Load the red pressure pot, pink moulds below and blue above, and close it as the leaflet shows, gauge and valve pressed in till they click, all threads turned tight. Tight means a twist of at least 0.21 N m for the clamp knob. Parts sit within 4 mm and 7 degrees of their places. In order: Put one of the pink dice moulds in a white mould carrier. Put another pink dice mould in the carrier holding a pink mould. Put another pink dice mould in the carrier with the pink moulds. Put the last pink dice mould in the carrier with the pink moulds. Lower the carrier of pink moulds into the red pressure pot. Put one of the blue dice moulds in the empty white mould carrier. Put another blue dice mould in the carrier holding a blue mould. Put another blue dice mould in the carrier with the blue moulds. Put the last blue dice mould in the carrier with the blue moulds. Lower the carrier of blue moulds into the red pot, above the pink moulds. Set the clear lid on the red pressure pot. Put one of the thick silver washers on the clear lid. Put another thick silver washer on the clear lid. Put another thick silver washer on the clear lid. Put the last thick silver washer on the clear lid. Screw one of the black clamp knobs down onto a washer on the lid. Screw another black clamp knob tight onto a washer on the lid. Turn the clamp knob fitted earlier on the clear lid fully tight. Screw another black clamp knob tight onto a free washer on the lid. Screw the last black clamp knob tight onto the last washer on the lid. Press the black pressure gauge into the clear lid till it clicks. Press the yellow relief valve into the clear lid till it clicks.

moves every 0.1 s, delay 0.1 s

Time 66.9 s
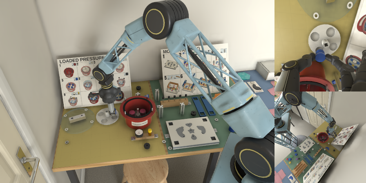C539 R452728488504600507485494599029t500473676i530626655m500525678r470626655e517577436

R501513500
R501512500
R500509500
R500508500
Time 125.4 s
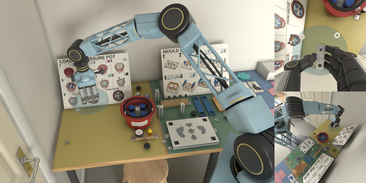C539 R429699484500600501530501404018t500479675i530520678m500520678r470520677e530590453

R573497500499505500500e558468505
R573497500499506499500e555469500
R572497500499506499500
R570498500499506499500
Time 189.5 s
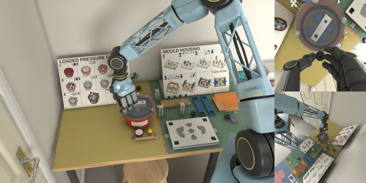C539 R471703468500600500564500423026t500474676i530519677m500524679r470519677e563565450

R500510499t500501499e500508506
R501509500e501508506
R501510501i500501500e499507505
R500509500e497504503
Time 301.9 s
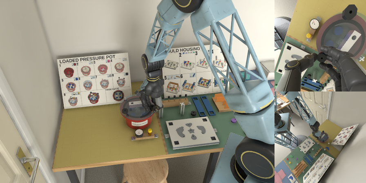C539 R507709472500600500463500593024t500480675i530507674m500528679r470508674e531546409

R498499501500554500500
R498499501500554500500
R499499502500553499500
R499499502500553499500
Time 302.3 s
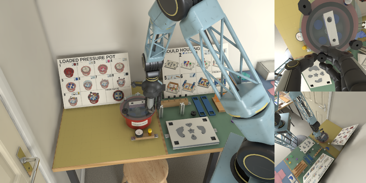C539 R507709472500600500531500595024t500480675i530507674m500528679r470508674e524547404

R499499502500552500500
R500498502500552500500
R501499502500553500500t500520491m500477493
R501499502500552500500
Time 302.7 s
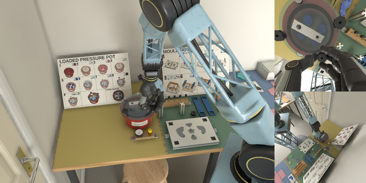C539 R506709472500600500588500547024t500481675i530507674m500528679r470508674e514551398

R502499501500551500500
R502499501500550500500t500519492m500478493e476515485
R502499501500551500500
R502499500500550500500
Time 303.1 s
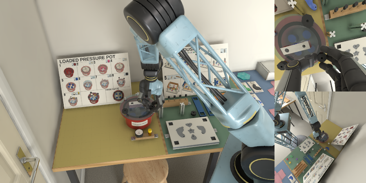C539 R506709473500600500597500475024t500480675i530507674m500528679r470508674e504557392

R502499500500549500500i500501500
R502499499500549500500t500518492
R502498499500536500500
R501498498500517500500r500501501
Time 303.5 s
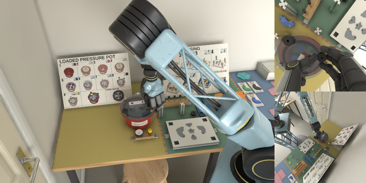C539 R506709474500600500556500417024t500480676i530508674m500528679r470508674e495564387

hold
hold
Rt500513495m500485496r500499500
R500498498500498500500t500504499m500495499r500499500
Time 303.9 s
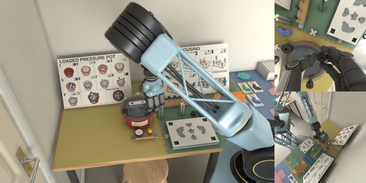C539 R507709474500600500542500409024t500480676i530508674m500528679r470508675e493566386

R500496498500497500500t500499500m500501500r500500499
R500493498500496500500i500501500r500501500
R501488499t500499499i500502500r500502500
R501485499500496500500m500501499r500502500
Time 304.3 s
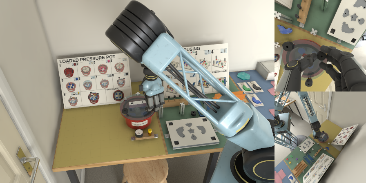C539 R506706474500600500545500411028t500478676i530509674m500529679r470508674e495563385

R500489499499480500500t500497499i500504500m500503499r500504500
R500496499499462500500t500493500i500513502m500506499r500513502
R500501500500453500500t500490500i500518503m500508499r500518503e519486511
R500500499500451500500i500516503m500505500r500516503
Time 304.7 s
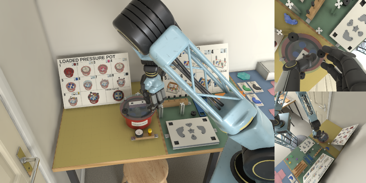C539 R506703474500600500574500433035t500474675i530517675m500533678r470516675e499559386

R499500498500450500500i500510502m500501500r500510502
R499500499500450500500m500498500r500505501
R501500499500450500500m500497500
R500499498499449501500i500501500m500497500
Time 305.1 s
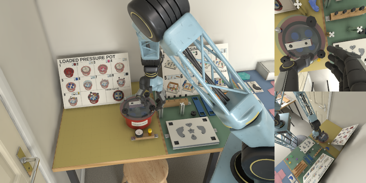C539 R506704473500600500600500499044t500468675i530529678m500535678r470529678e508553391

R501499498499448501500i500501500m500497500
R501500499500448500500m500497500
R501500499500448500500r500501500
R501500499500448500500m500498500
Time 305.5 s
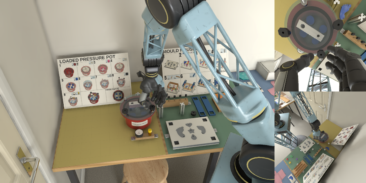C539 R506704472500600500573500568040t500468675i530530678m500532678r470530678e518548397

R502500500500448501500
R502500499499448501500
R501499500499448500500e518495513
R501499500500448500500
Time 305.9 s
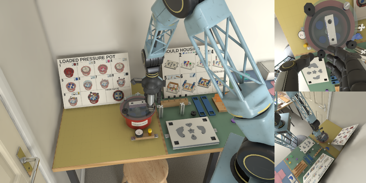C539 R507704472500600500506500600039t500468675i530530678m500531678r470530678e528544403

R501500500500448500500
R502500500499448500500
R502500501499448500500
R501500501500448501500
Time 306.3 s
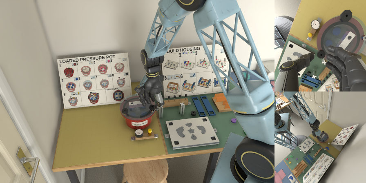C539 R507703472500600500435500576039t500468675i530530678m500530678r470530678e535543408

R501500501500448501500
R501500501499448500500
R500500502499448500500
R500500502500448500500
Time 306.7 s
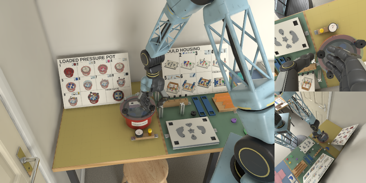C539 R508703473500600500401500510039t500468675i530530678m500530678r470530678e544542413

R500500501500448501500
R500500501500448501500
R499500501499448500500
R499503501500447500500
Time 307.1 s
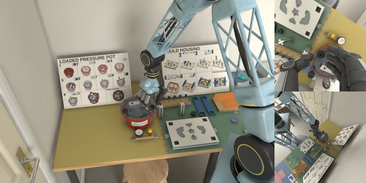C539 R507703473500600500427500431039t500468675i530530678m500530678r470530678e554543421

R499510501500446500500
R499513501500453500500e510510519
R499509500499472500500e505507511
Re501502503
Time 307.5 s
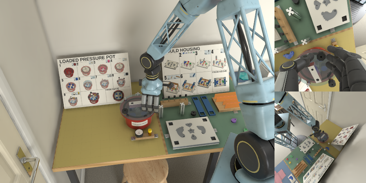C539 R507707474500600500480500402039t500468675i530530678m500530678r470530678e558545426

R500500499
hold
hold
R500502500500498501500m500499500
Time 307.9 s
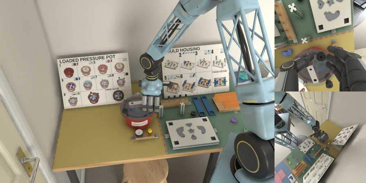C539 R507707474500600500483500401039t500468675i530530678m500530678r470530678e559546427

R500504500500495501500t500503500i500496500m500496500r500497500
R501504500500498500500t500507500i500493500m500492500r500493500
R500501500500506500500t500510500i500490500m500490500r500490500
R500500500501525500500t500511500i500489500m500500499r500489500
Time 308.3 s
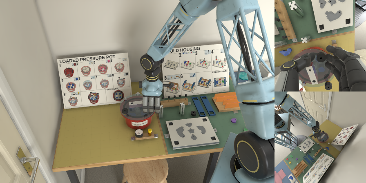C539 R507709474500600499483499401029t500473675i530524678m500526679r470525678e559547428

R501500500501544500500t500502499i500500499m500498499r500501500
R500500500500553499500t500508496i500499498m500493497r500499498
R501500499500555499500t500515493i500496497m500486496r500496497
R501499499500556500500t500517492i500493497r500493497
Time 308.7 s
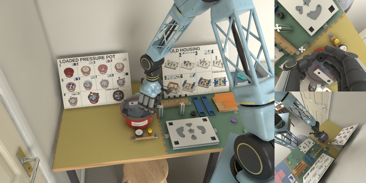C539 R507709474500600500424500436025t500478674i530520676m500526678r470520676e551545423

R501499498500556500500t500518493i500491498m500483496r500492498
R500499498500555499500t500518493
R499499498500555499500m500481495r500496499
R498499498501555499500t500518493i500497500m500480494r500497500
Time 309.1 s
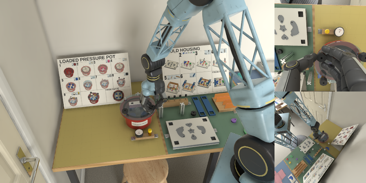C539 R508709473500600499401500511024t500479674i530511674m500527678r470513674e543545417

R498499498501556499500
R498499498500556499500m500480494r500498500
R498499499500555499500t500519492i500499500m500479494r500498500e474503482
R498499499500555499500i500499500
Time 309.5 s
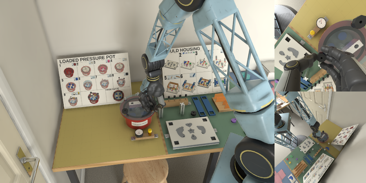C539 R508709472500600500440500580024t500479674i530510674m500527679r470510674e533545411

R497499500500555499500
R497499500500554500500
R498499501500554500500
R498499501500553499500
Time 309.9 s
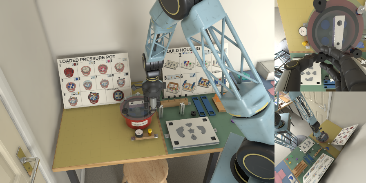C539 R507709472499600500505500600024t500479675i530509674m500527679r470510674e526547406

R498499501500553499500
R498499502500553499500
R499499502500553500500t500520492i500499500m500477493r500499500
R499499502500552500500e475512484
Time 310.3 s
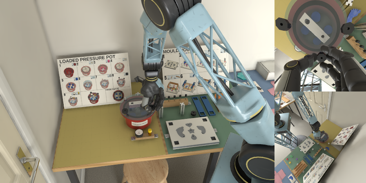C539 R506709472500600500580500560023t500480675i530509674m500527679r470509674e514551398

R500499502500551500500
R500499502500550500500
R501499502500550500500
R501499502500550500500i500499500m500475493r500499500
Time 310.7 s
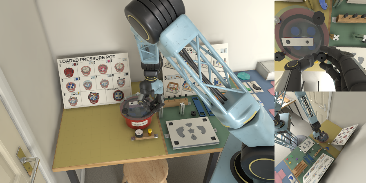C539 R506709473500600500600500491023t500480675i530508674m500527679r470509674e504557392

R501499501500549500500
R501499501500549500500
R502499500500548500500e478518486
R501499500500548500500
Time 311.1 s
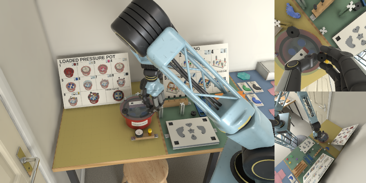C539 R506709474500600499575500434023t500480675i530507674m500527680r470508674e497562389

R501499500501536500500
R501499499501517500500
R500499499500504500500t500518493
Rm500476492
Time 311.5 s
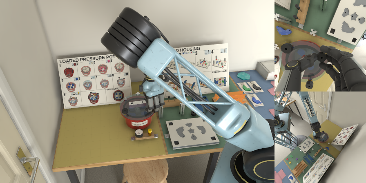C539 R507709474500600500542500409023t500480675i530507674m500527680r470508674e491568385

Rt500516493m500477492r500501500
Rt500508497m500489497
Rt500500499m500499500r500499500
R500498499501498500500t500499500i500501500m500501500r500501500
R500496499501496500500
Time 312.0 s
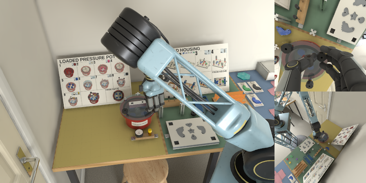C539 R507709474500600500542499409026t500479676i530507674m500528680r470508674e491568385

R500491499t500500499i500502500m500501500r500502500
R500485500500498500500t500499499i500503500r500502500
R500486500499487500500t500495499i500507501m500504499r500507501
R500493499499470500500t500491501i500516503m500505499r500515503
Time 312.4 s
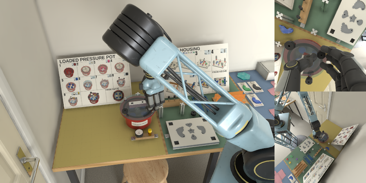C539 R506704474500600500551500414029t500477675i530511674m500530680r470511674e493564383

R500499499500457500500t500490501i500518503m500505498r500517503
R500500499500452501500t500493501m500501499r500514503
R500500499500451500500i500508501m500499499e521484512
R500500500500451500500i500504501m500497500r500504501
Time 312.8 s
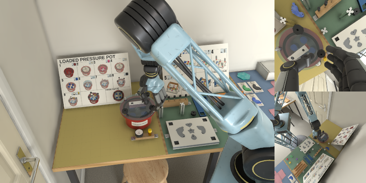C539 R506704473500600500593500464042t500468676i530528677m500533679r470528678e502557388

R499500498500451500500r500502500
R500499498500450501500m500498500
R501500499500449500500i500501500
R501500499500449500500e521489513
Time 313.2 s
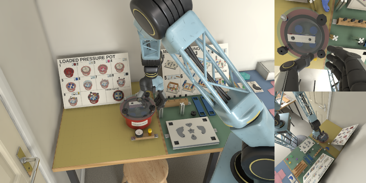C539 R506704473500600500594500535040t500468676i530530678m500531678r470530678e512551393

R500500499499449500500
R501499499499448500500
R502499500499448501500
R502500499500449501500
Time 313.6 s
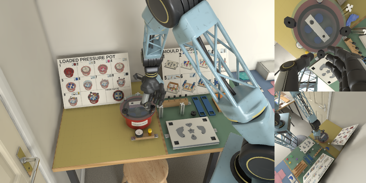C539 R506704472500600500552500585040t500468676i530530678m500531678r470530678e519547397

R501500500500449501500
R501500499500449500500
R502500500500449500500
R502500500499448500500
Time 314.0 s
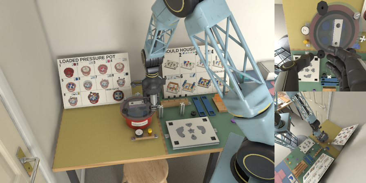C539 R507704472500600500471500596040t500468676i530530678m500531678r470530678e530544405

R502500501499447500500
R501500501500446500500e518497513
R500500501500446501500
R500500501499446501500
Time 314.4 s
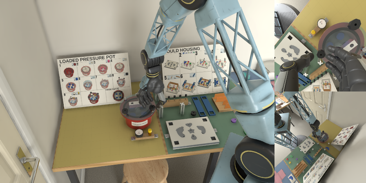C539 R507704473500600500412500547040t500468676i530530678m500531678r470530678e539542410

R501500502499446500500
R501499502500446500500
R500499501500446500500
R500500501500447501500
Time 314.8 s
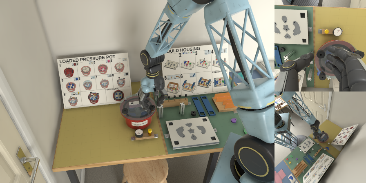C539 R508704473500600500402500480040t500468676i530530678m500531678r470530678e545542415

R499501501499447501500
R499504501499446500500e516504514
R499510501500445500500
R499513500500454500500
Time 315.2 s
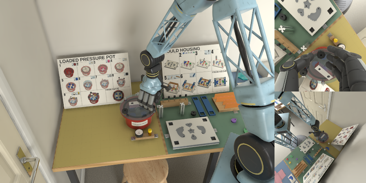C539 R507705474500600500454500411040t500468676i530530678m500531678r470530678e554544423

R500509500500474500500
hold
hold
hold
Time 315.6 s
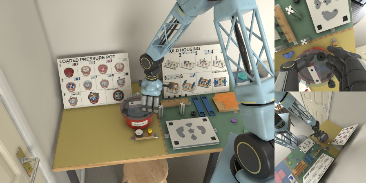C539 R507708474500600500476500403040t500468676i530530678m500531678r470530678e556545426

R500502500500497501500t500503500i500498500m500496500r500497500
R499504500500495501500t500507500i500494500m500493500r500494500
R500503500500498500500t500510500i500491500m500490500r500491500
R500501500500505500500t500511500i500489500m500489500r500489500
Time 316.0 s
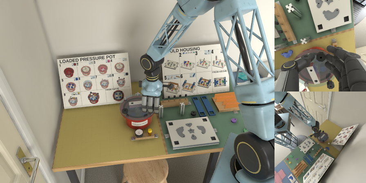C539 R507709474500600500479500402030t500473676i530525678m500526679r470525678e556546426

R501500500500524500500t500501499i500501500m500498499r500500499
R501501500500543500500t500506496i500500498m500495497r500500498
R501501500500553499500t500515492i500497497m500490495r500497497
R501500500500555499500t500520491i500492497m500487495r500492497
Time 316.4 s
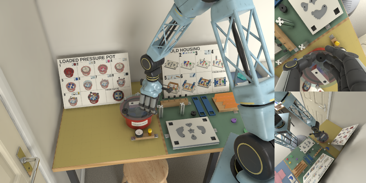C539 R507709474500600500433500426025t500477674i530522676m500525678r470521676e551545423

R500499499500555500500t500518493
R500499498501555500500t500518493i500494499m500484495r500494499
R499499498501555499500i500496499m500482495
R498499498500555499500m500481495r500497500e474500482
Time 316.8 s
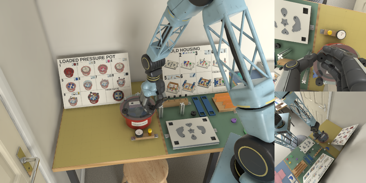C539 R508709473499600500401499486024t500480674i530515675m500527678r470514674e545545419

R498499499500555499500t500518493i500498500
R498499499501555499500i500498500m500480495r500498500
R498499499501555499500
R498499499500555500500i500498500r500498500
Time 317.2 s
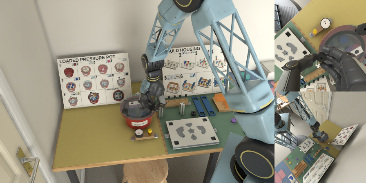C539 R508709472500600500421500562023t500479674i530512674m500526679r470511674e535545412

R497499500500554500500t500520492m500480494
R497499500500554499500
R497499500500554499500
R498499501500553500500
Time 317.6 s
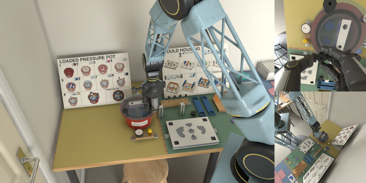C539 R507709472500600500499500600023t500480675i530511674m500527679r470510674e523548405

R498499501500552500500i500499500m500478494r500499500
R498499502500552499500e474511483
R498499502500552499500
R499500502500552500500t500520492i500499500m500477493r500499500
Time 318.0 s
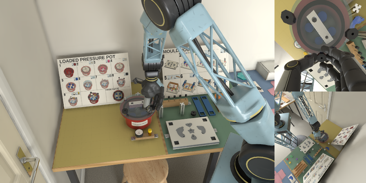C539 R506709472500600500568500573023t500480675i530510674m500527680r470509674e513552398

R500499502500552500500
R500499502500551500500i500499500m500476492r500499500e475514485
R500500502500550500500
R500500502500550500500
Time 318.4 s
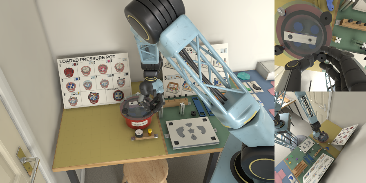C539 R506709473500600500600500508023t500481675i530509674m500527680r470508674e503557392

R501500501500549500500
R501499501500548500500
R501499501500548500500
R501499500500548500500e480518487
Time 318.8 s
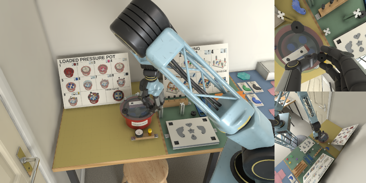C539 R506709474500600500581499441023t500481675i530509674m500527680r470508674e495564387

R501499500500548500500t500518492
R501499499501535500500
R500499499501517500500t500518493
hold
